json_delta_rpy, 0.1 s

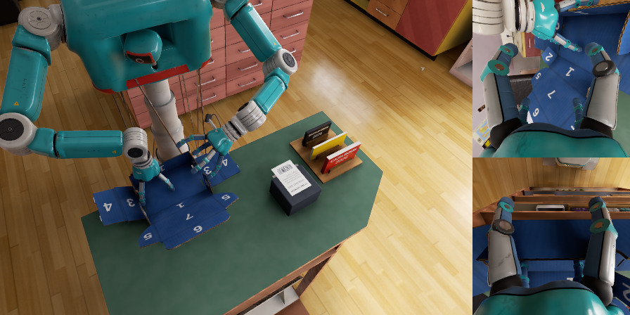R 395 -145 11, 3 1 -100, 65 76 3, 126, tips 0 -73 123, 73 0 123, 0 71 124, -74 0 123. L 464 -4 150, 3 -87 -50, -81 28 -52, 123, tips 0 68 123, 67 0 123, 0 -68 123, -68 0 123. Base. Camera 1003 -132 918, -53 26 -81, 43 90 1

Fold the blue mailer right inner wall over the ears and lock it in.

{"right": {"middle": {"middle_x": 0.0, "middle_y": 0.2, "middle_z": -1.0}}, "left": {"position": {"x": 6.2, "y": -0.4, "z": -4.0}, "rotation": {"roll": -4.3, "pitch": 0.9, "yaw": 0.4}}}
